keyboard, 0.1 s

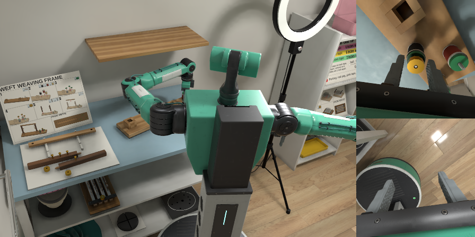R 581 1145 1413, 0 100 0, 100 0 -9, 76. L 98 1052 1701, 0 100 0, 11 0 99, 39. Base. Camera 1151, 3 58 81, 100 -5 0

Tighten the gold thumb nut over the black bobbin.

L> x39
